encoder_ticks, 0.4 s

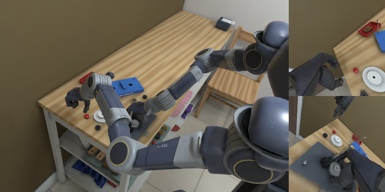R joints 39 53 -115 95 10 -70 88, 452 -95 27, -1 -3 -100, 100 -8 -1, 46, tips 14 15 124, 24 76 125, 6 76 124, -10 43 56, -22 42 51. L joints 4 56 -59 51 23 -58 40, 663 21 106, 0 0 -100, -100 9 0, 39, tips 15 -20 124, 24 -73 125, 6 -74 125, -10 -40 66, -22 -39 59. Torso joints 662. Base. Camera 212 556 820, 24 -71 -66, -89 -43 15
2489,2648,739,3134,2166,1253,3044,46,14,15,124,24,76,125,6,76,124,-10,43,56,-22,42,51,2094,2686,1371,2632,2310,1383,2499,39,15,-20,124,24,-73,125,6,-74,125,-10,-40,66,-22,-39,59,662,0,0,2048

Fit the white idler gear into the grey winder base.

2488,2647,740,3133,2168,1253,3043,55,15,10,124,24,81,125,6,81,125,-10,43,56,-22,42,51,2094,2686,1371,2631,2310,1383,2499,38,15,-20,124,24,-73,125,6,-74,126,-10,-40,65,-21,-39,59,662,0,0,2048
